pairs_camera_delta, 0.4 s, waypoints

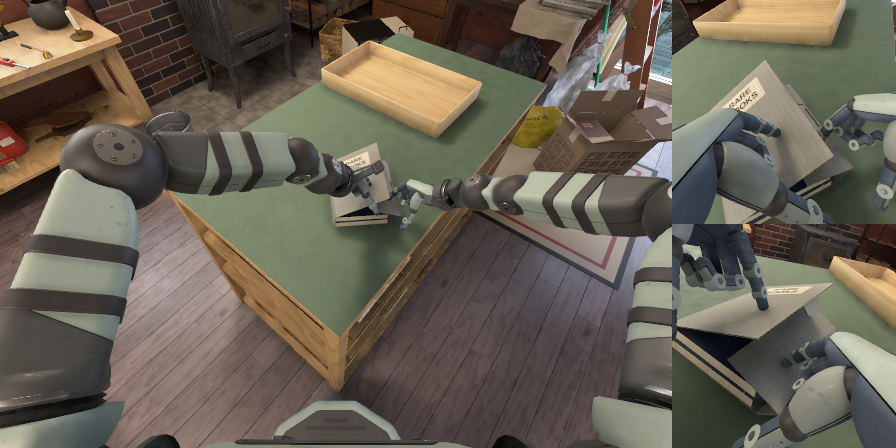R 144 -35 740, -54 59 61, -24 -79 56, 56, tips 13 -11 103, 13 80 106, 5 37 63, -8 34 56. L 82 -62 697, 60 55 59, 8 69 -72, 61, tips 13 10 103, 12 -90 103, 5 -37 63, -9 -33 55. Base. Head 0 54. Camera 1458, 0 -58 -81

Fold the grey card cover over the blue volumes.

R: position x=+9 y=-1 z=-1 rotation rx=-0.9 ry=+1.7 rz=+0.4 grip=-1 thumb thumb_x=+0 thumb_y=+0 thumb_z=+0 index index_x=+0 index_y=+0 index_z=-1 middle middle_x=+0 middle_y=+0 middle_z=+1 ring ring_x=+0 ring_y=+0 ring_z=+0 | L: position x=+8 y=+16 z=+23 rotation rx=+0.1 ry=+0.1 rz=-0.1 grip=-1 thumb thumb_x=+1 thumb_y=+0 thumb_z=+0 index index_x=+0 index_y=+1 index_z=+1 middle middle_x=+0 middle_y=+0 middle_z=+1 ring ring_x=+0 ring_y=+0 ring_z=+1 | base forward=+0 left=+0 turn_left=+0.0
